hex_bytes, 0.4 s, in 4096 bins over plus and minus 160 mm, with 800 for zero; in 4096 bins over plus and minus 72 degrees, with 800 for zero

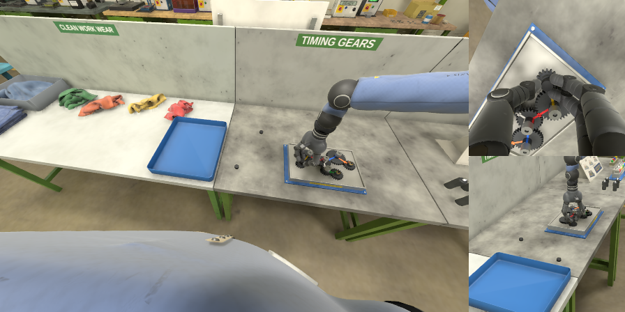R 342 645 441, -1 100 -2, -43 1 90, 12, tips 0 -21 178, 15 14 175, -15 13 175. Base. Camera 716, 0 81 59, 100 0 0

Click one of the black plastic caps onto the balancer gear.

7FD80773E800800800FFF80081D7ED8007EE7FA8007E27F9800800800
